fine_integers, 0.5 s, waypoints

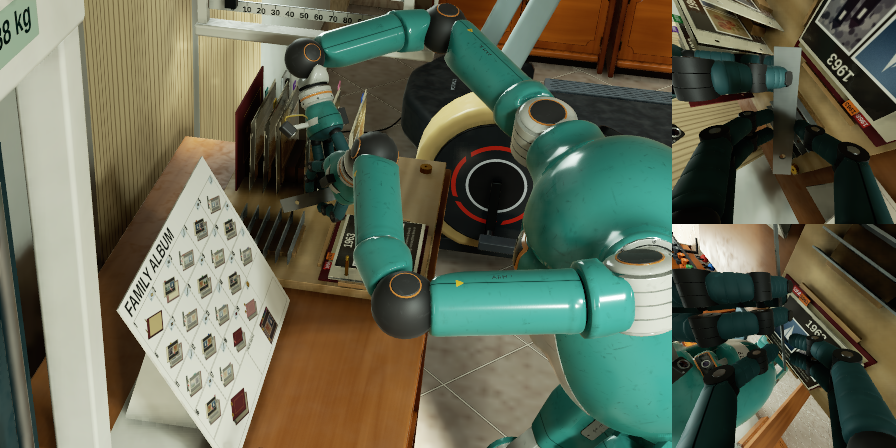R 426 -270 143, -25 60 -76, 29 -70 -65, 11, tips 0 -15 145, 12 13 146, -12 13 146. L 469 -236 138, 26 -66 -70, -27 65 -71, 20, tips 0 19 145, 12 -19 146, -12 -18 146. Base. Camera 691 1389 1104, -13 -84 -53, -99 12 5
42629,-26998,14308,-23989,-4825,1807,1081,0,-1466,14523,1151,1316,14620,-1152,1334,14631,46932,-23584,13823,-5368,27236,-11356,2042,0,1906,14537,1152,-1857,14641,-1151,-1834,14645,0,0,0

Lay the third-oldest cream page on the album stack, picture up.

45113,-32170,18664,-24656,-7073,1526,1120,0,-1483,14521,1151,1353,14618,-1152,1370,14629,45896,-22658,13774,-4451,27976,-10351,580,0,1495,14355,1151,-1508,14517,-1151,-1548,14583,-1,1,0
